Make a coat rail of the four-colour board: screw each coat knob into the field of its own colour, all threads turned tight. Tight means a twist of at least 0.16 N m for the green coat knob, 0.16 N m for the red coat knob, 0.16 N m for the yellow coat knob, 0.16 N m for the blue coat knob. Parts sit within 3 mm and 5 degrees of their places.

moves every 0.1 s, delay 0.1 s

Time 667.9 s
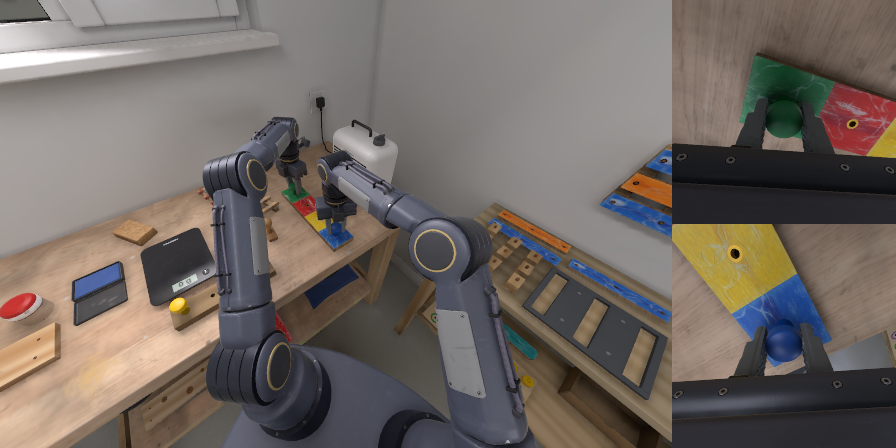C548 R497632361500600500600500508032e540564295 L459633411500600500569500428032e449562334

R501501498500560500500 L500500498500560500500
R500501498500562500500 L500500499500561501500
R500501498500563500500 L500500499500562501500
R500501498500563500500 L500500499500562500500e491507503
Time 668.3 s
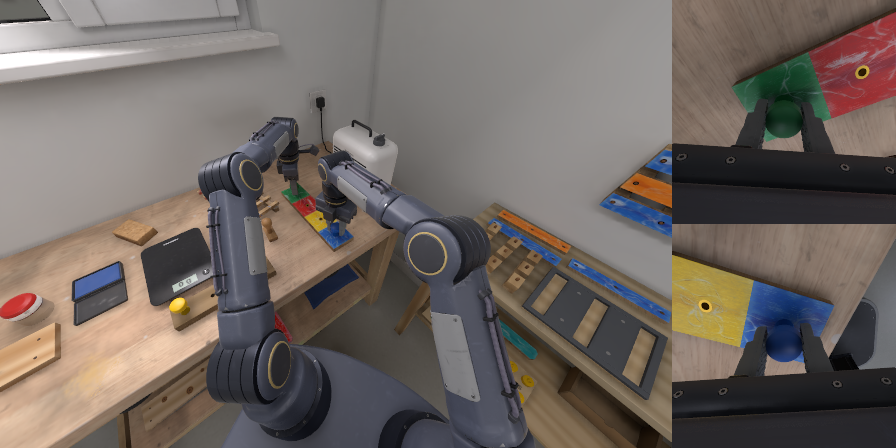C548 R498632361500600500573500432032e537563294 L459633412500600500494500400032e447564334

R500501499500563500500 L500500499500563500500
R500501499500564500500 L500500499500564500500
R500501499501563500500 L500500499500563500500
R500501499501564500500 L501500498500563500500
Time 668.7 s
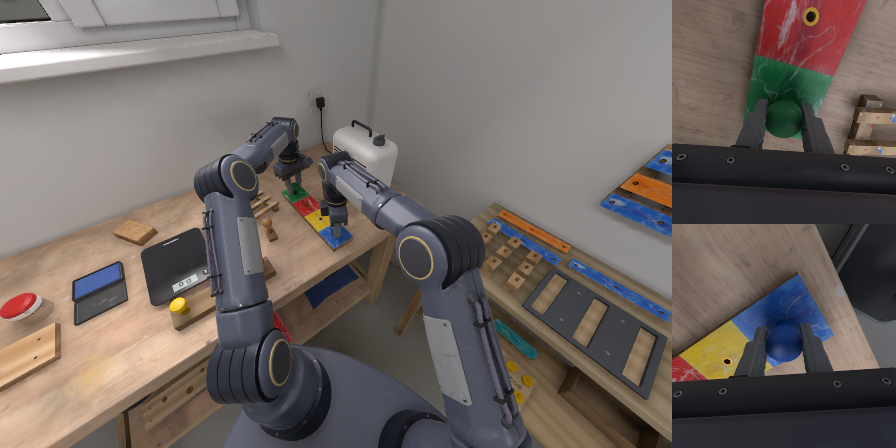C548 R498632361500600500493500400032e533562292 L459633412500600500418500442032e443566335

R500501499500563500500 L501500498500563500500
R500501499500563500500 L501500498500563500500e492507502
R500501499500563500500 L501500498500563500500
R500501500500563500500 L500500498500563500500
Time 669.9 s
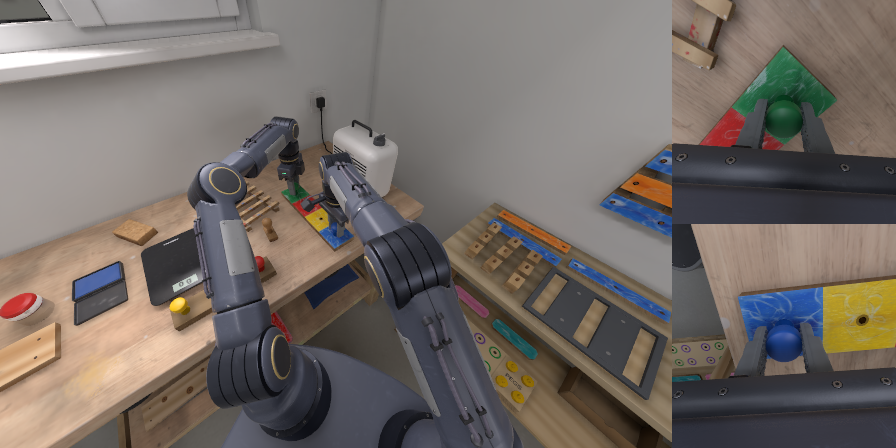C548 R498632361500600500460500592032e520562286 L459633412500600500546500589032e436572337

R501501498500532500500 L500500499501532500500
R501501498500523500500 L500500499500523500500
R501501498500515500500 L500500498500514500500
R501501499500510499500 L500500498500509500500
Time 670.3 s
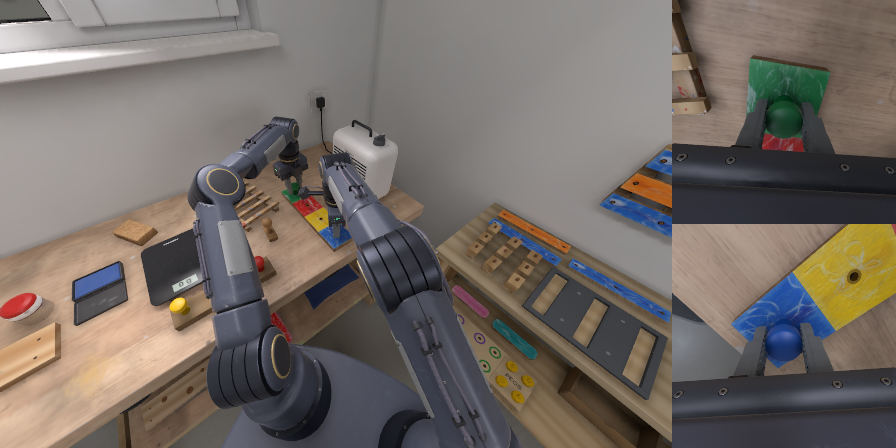C548 R498632361500600500501500600032e518562286 L459633412500600500579500562032e435572337

R501501499500506499500 L500500498500506500500
hold
hold
R501501499500501500518 L500500498500501500518
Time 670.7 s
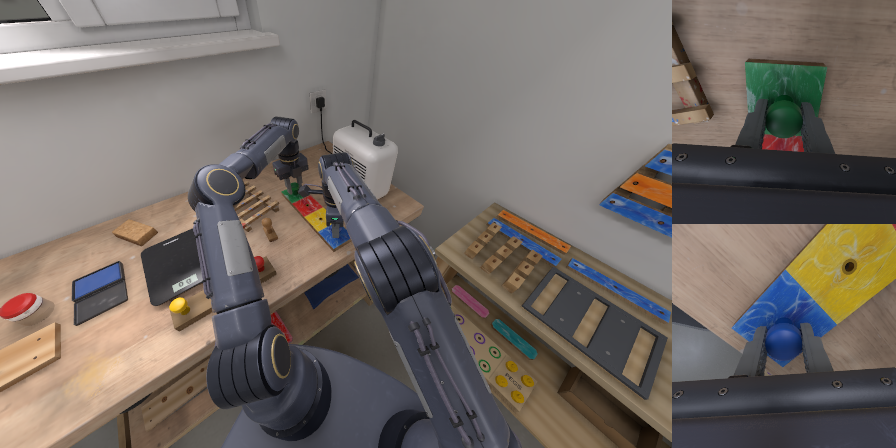C548 R498633361500600500506500600032e518563286 L459633412500600500581500558032e435573337

hold
hold
hold
hold
hold
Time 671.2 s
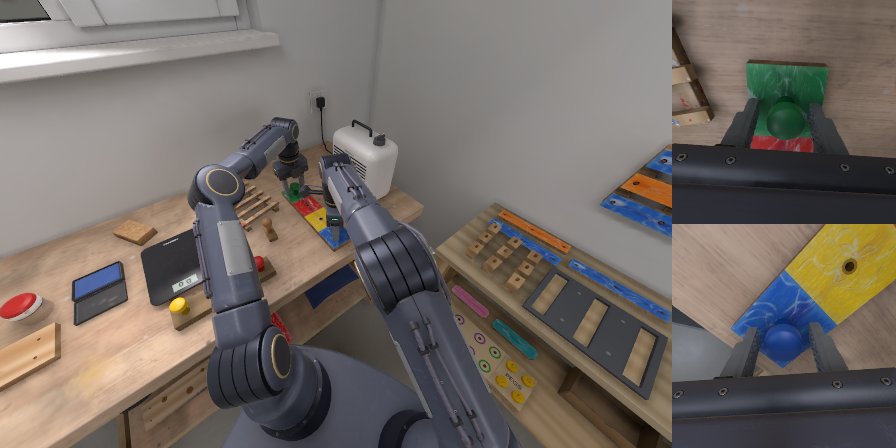C548 R498633361501600500506500600050e518563286 L459633411500600500582500558050e435573336

R500498499 L501497499
R500493499 L501492499
R501488498501501501500 L500484498500498500500
R502478497501502503500 L497472491500492500500
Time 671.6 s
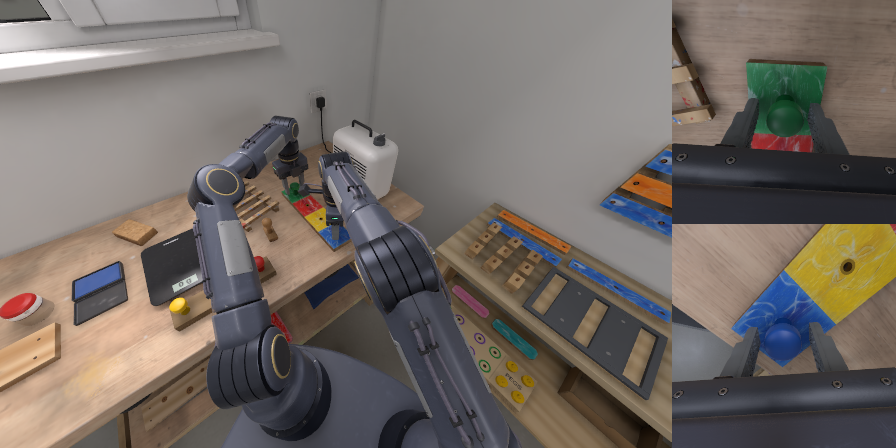C548 R498631361500600500507500600050e518562285 L459631411500600500581500558050e436572336

R503473496501503507492 L493462483500482500500
R507473493502508517500 L486455469501467501500
R512479489504512526484 L480457456500454500500
R516483486507516534500 L475466446500446500500
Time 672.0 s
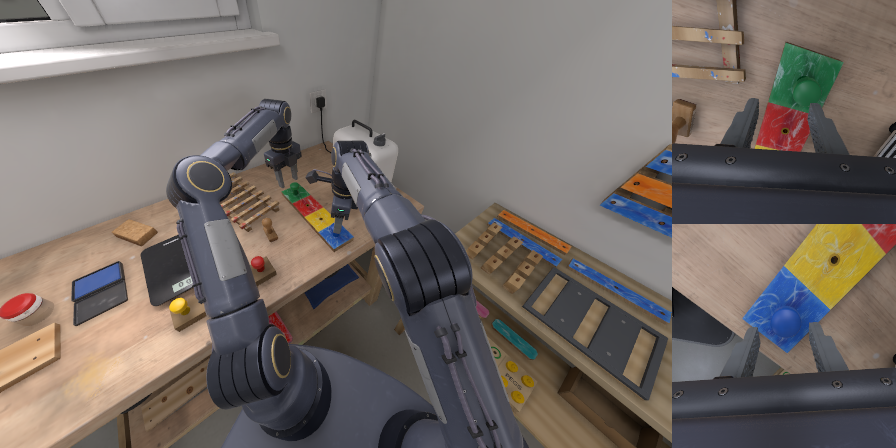C548 R501620358473596506520500598034e528551280 L452613398500600501542499591050e431558324

R517486487510518537484e557462470 L473476442500442500500e482460443
R517490489512518536500e558471472 L471487438499440500500
R514494491512515531489e553483480 L470495436499441499500
R507504496509511522500 L469499434500441499500
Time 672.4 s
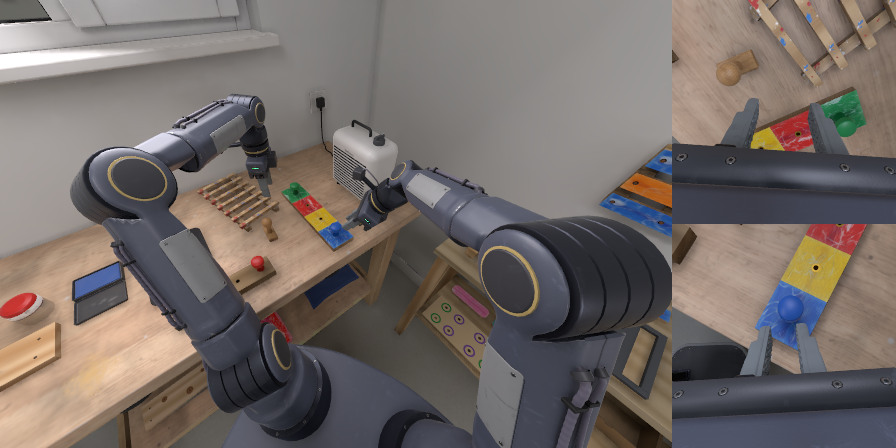C548 R507617355436571530543500590013e551538269 L440608373500600501461500592050e426542299

R499513501506507513494 L469499434500441500500
R491521504503503506500 L467499432499440500500
R489522504501501502495 L468499434499442499500
R491518503 L468499433499441499500
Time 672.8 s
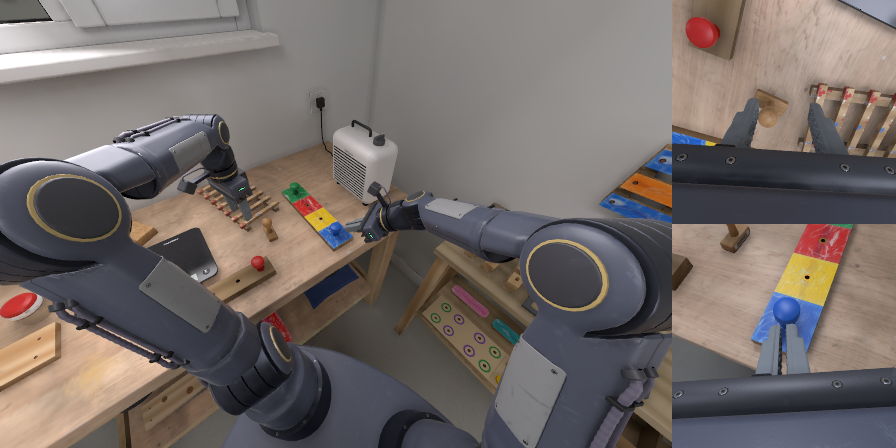C548 R504624357432564536546500589000e556541273 L429608350500600500409500542050e437531273

R495511502 L469499433500440500500
R497505501 L469500433499440500500
L469502435499442500500e543496476
L469506435499442500500
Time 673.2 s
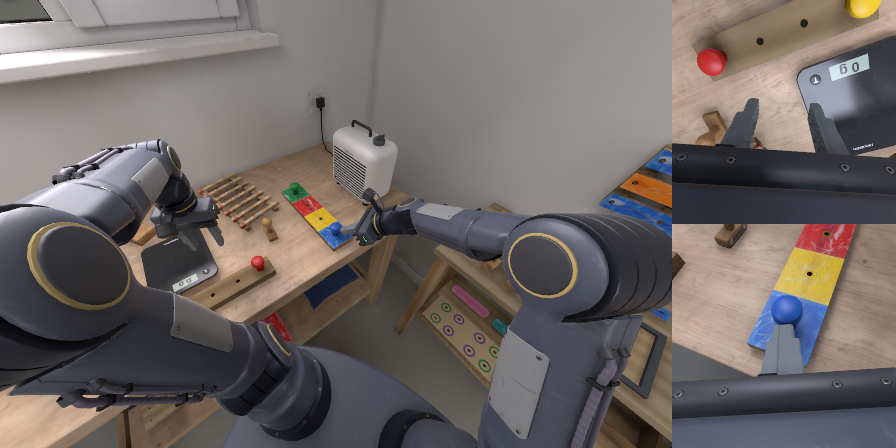C548 R502627358432564536547500588000e556542275 L416609323500600501408501460050e454528257

L471511438499444500500
L476517449499454500500
L481521461499465500500
L489520477500480501500
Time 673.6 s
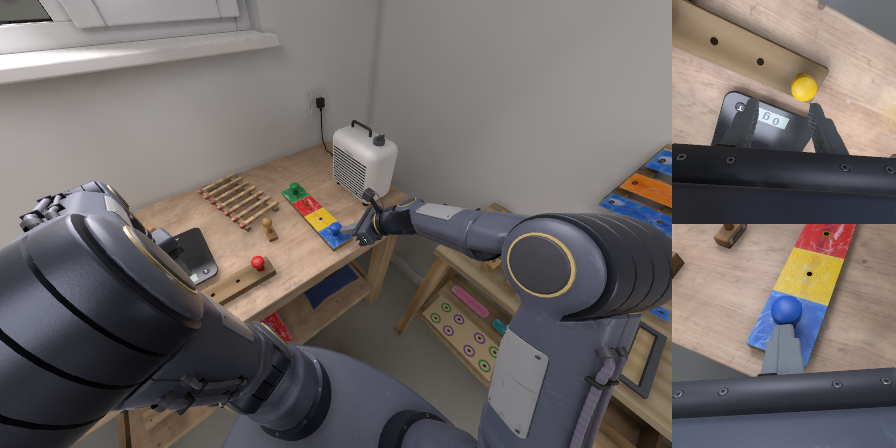C548 R503627358432564536547500588000e556542275 L406615302501600500454501411050e464528258

L496515490500492501500
L500507497
L500502499
hold
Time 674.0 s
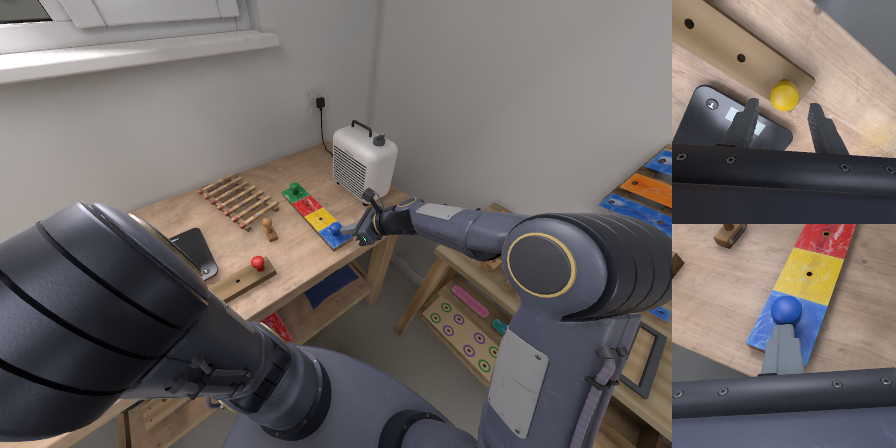C548 R503627358432564536547500588000e556542275 L405619300500600500460500408050e463528259

hold
R500505498 L501505499
R500511499 L501512498
R500516499 L501521498
R500516499 L500525498
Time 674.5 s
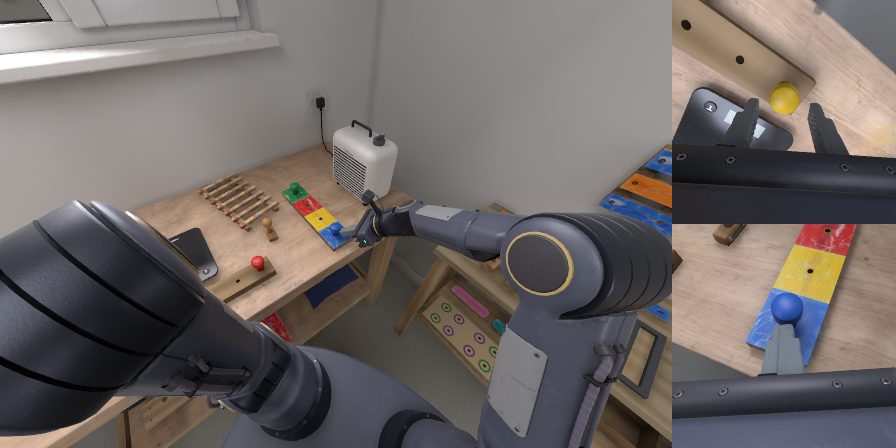C548 R502630358432564536547500588000e556544278 L405623299500600500460500408050e461528260

R500512498 L500522498
R500507499 L500516499
R500504498 L500508499500500500500
hold
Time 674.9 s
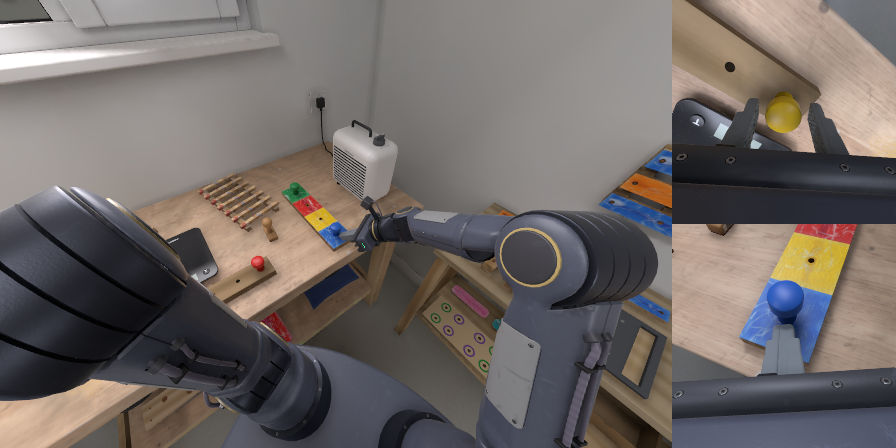C548 R502634358432564536547500588000e557545279 L405631299500600500460500408050e457527263

hold
L501499499500500500460
L501499499500500500460
L501499499500500500460
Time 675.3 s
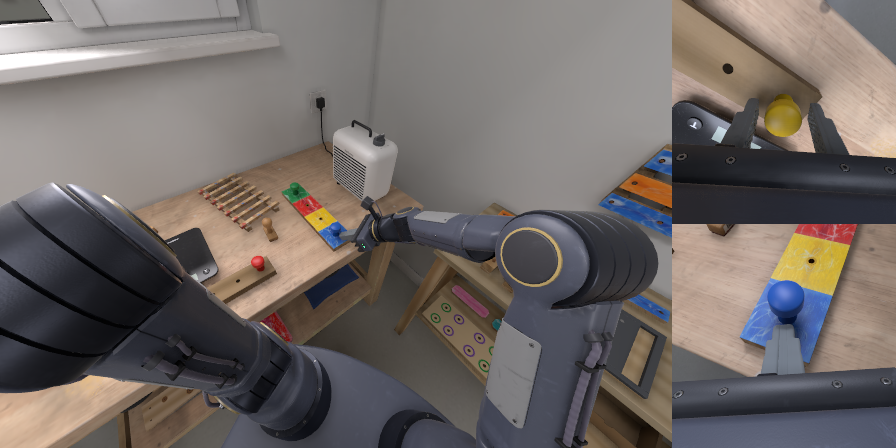C548 R502634358432564536547500588000e557545279 L405632299500600500460500408043e457527263

L500499499500500500460
L500499500500500500490
L500499500500500500490
L501499499500500500490
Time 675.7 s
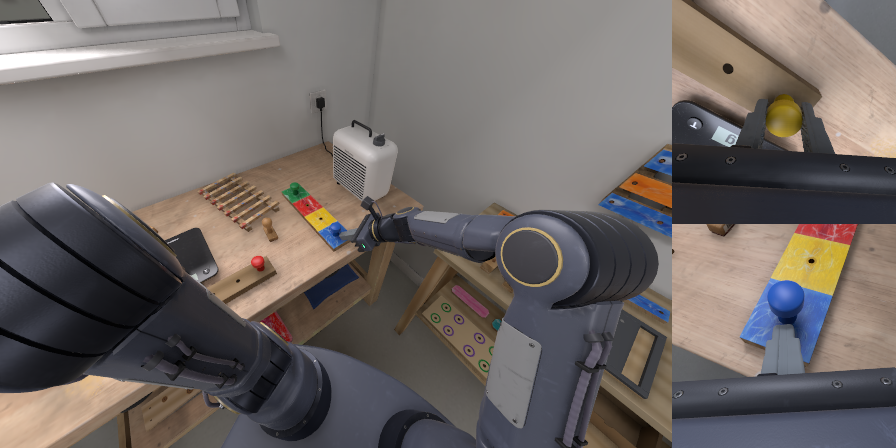C548 R502634358432563536547500588000e557545279 L405632299500600500460500408032e457527263

hold
hold
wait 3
L500493500
L500485500e510500498
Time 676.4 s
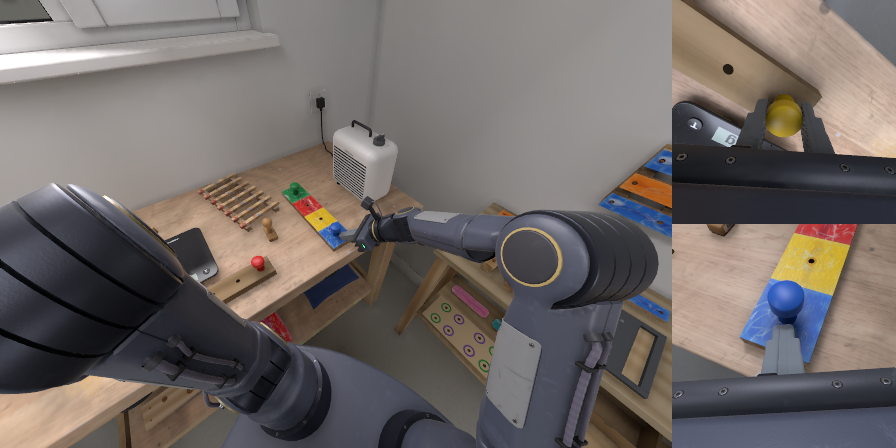C548 R502634358432564536547500588000e557545279 L405631299500600500460500408032e458527262

L503473503
L508464507
L520460518
L531463529
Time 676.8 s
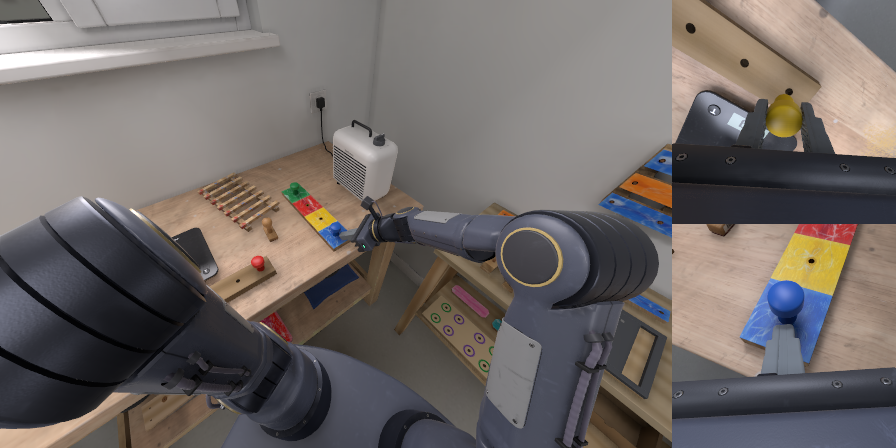C548 R502634358432564536547500588000e557545279 L408618303500600500460500408032e465528258

L541470539
L546478545e502500498
L550487548e495499505
L551495550e487498512
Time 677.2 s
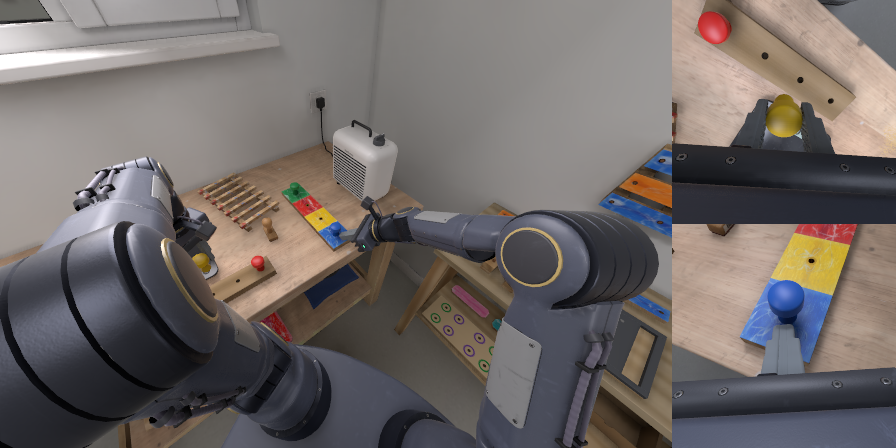C548 R502634358432564536547500588000e557545279 L426608321499600499460499408032e466528257

L552499550
L551500550
L548500547
L544501543e442507537
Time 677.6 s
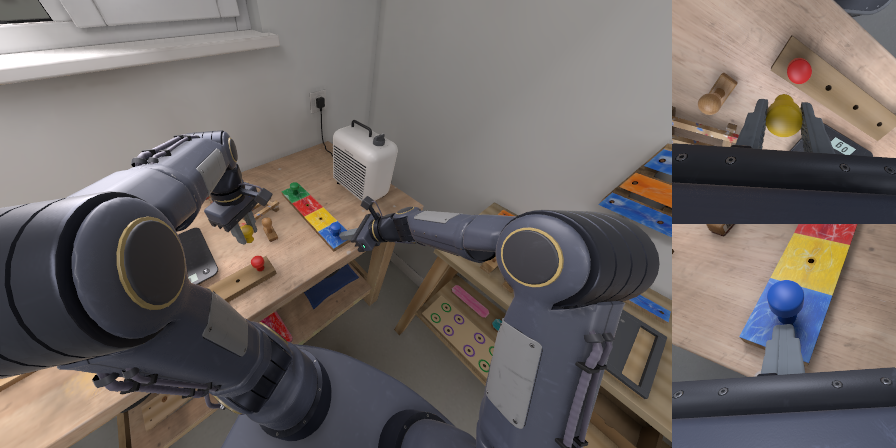C548 R502634358432563536547500588000e557545279 L446608340499600499460499408032e454528266

L540501540
L536500537501498499500e417531557
L533499534502497499500e436538563
L536502534501491500500
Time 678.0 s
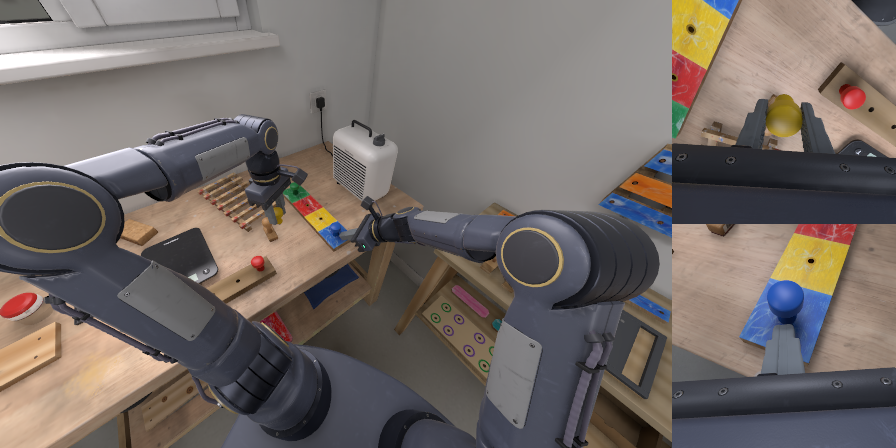C548 R502634358432564536547500588000e558545279 L461608356500600499462499408032e425538288

L539505537501479500500
L541510538500465500500
R501504498 L539514534501453500500e520521549
L534518530501450500500e521518540
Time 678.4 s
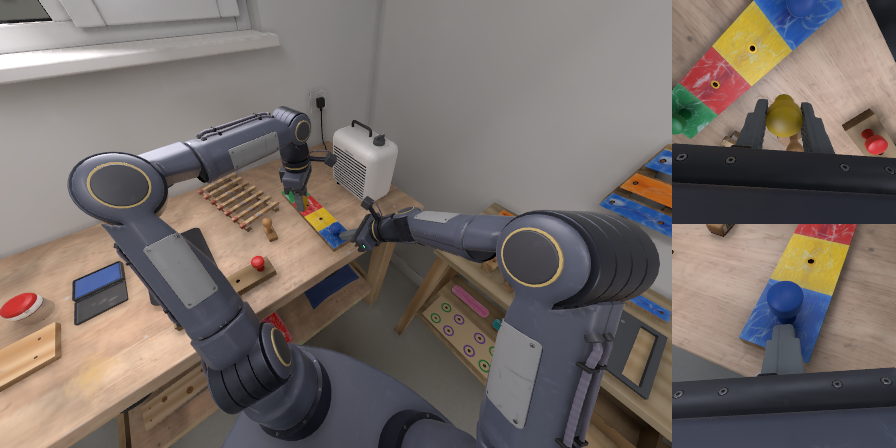C548 R502634358432563536547500588000e557545279 L477612371500600499504499400032e426550312

L526522523501457500500
L516522515501472499500
L508518507501485499500
L502511501
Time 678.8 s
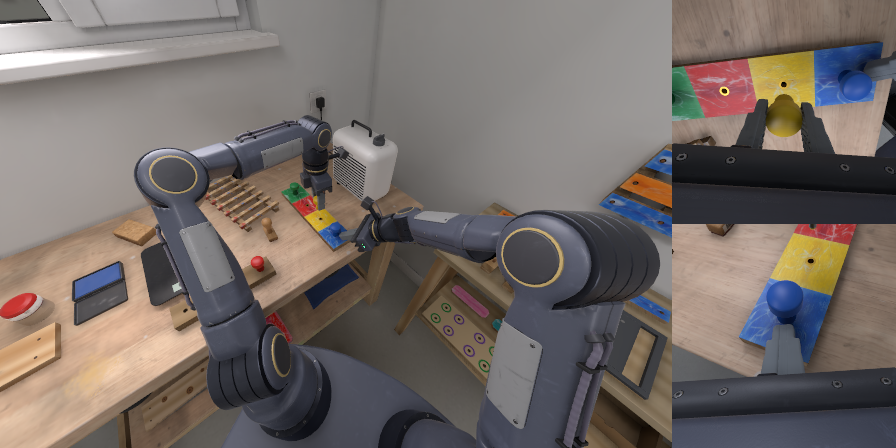C548 R502634358432563536547500588000e557545279 L484621378500600500547500412032e431554321

hold
L500501499
hold
hold
L500503499
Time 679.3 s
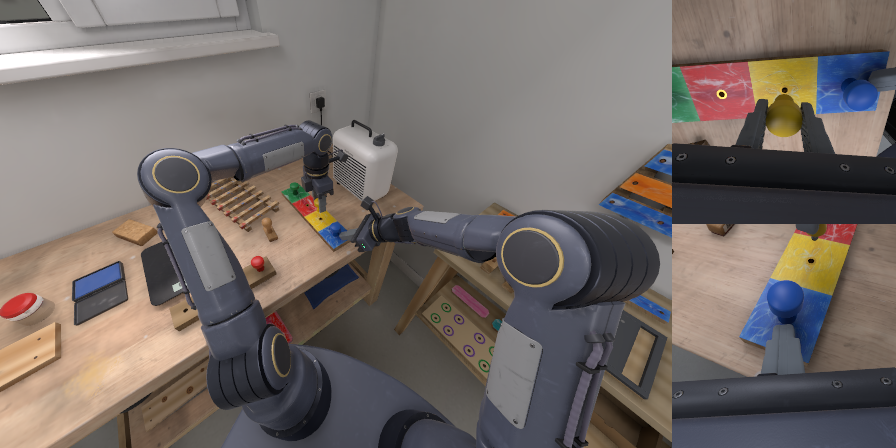C548 R502634358432564536547500588000e557545279 L484622378500600500547500412032e431555321

L500509498
L500515498
L501516498
L501515499e498507505
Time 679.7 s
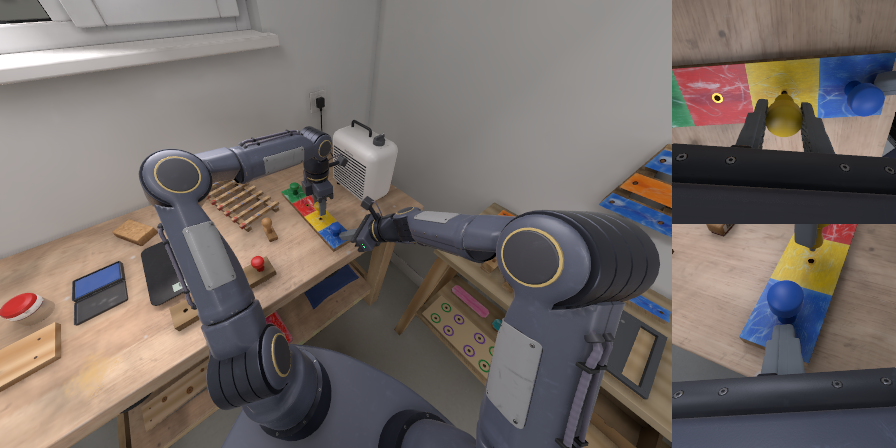C548 R502634358432564536547500588000e557545279 L484628378500600500547500412032e431556322

L500511499e498506505
L500508499e499504504
L501505499e500502502
Le500502501
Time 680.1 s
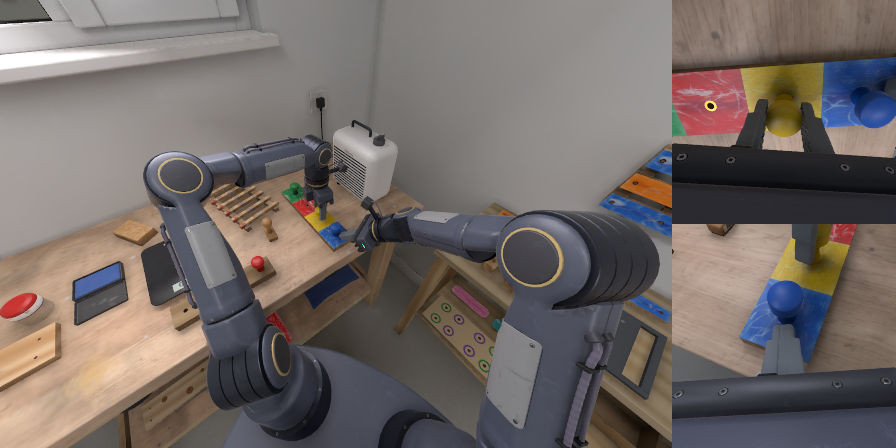C548 R502634358432564536547500588000e557545279 L484631378500600500547500412032e430557324

hold
hold
L500501499500513500500
L500501499500528500500
L500501499500544500500e494509506
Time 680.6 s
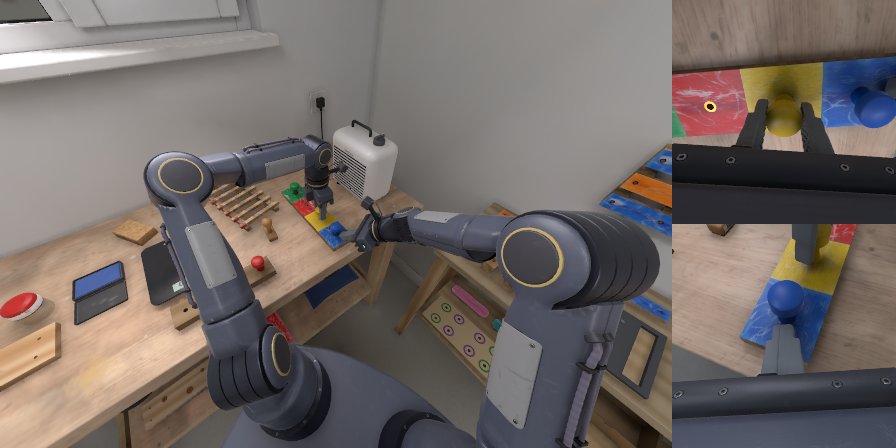C548 R502634358432564536547500588000e557545279 L484631378500600500537500407032e430558324

L500501499500552500500
L500501499500558500500e492514507
L500501499500560500500
L500501499500560500500e492515508
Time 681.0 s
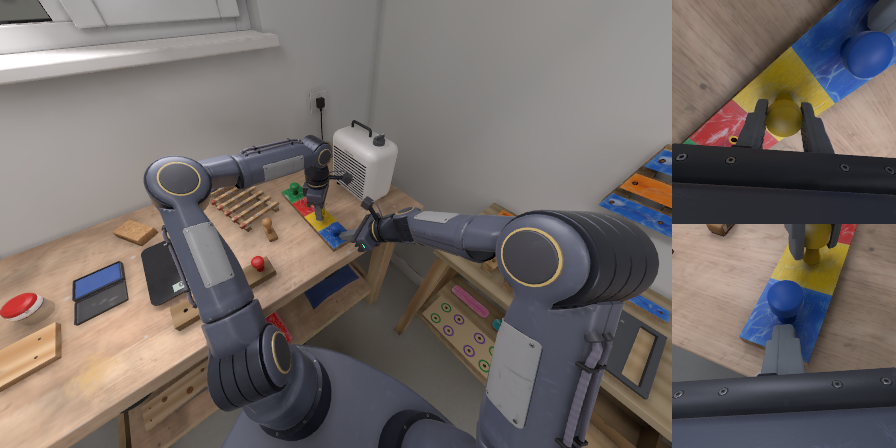C548 R502634358432563536547500588000e557545279 L484631378500600500455500411032e427562326

L500501499501559500500
L500501499501560500500e493514507
L500501499500560500500
L500501499500560500500e494517508
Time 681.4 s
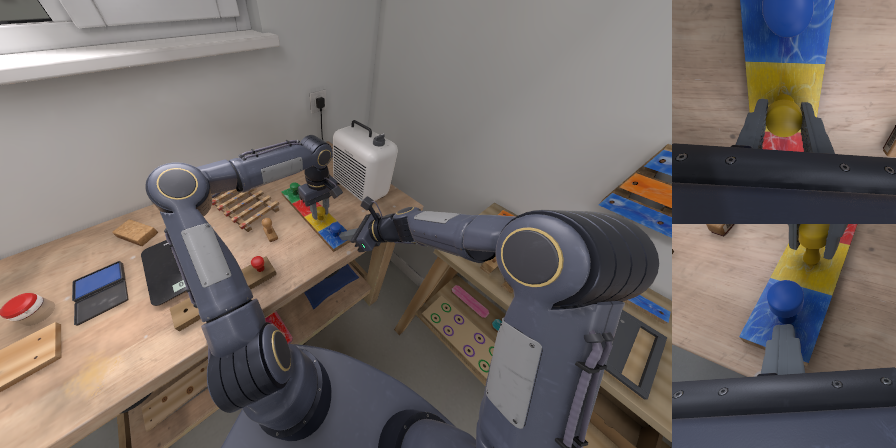C548 R502634358432563536547500588000e557545279 L484631378500600500407500463032e424568329

L500501499500560500500
L500501499500561500500e495516507
L500501499500559500500
L500501499500559500500e496516507
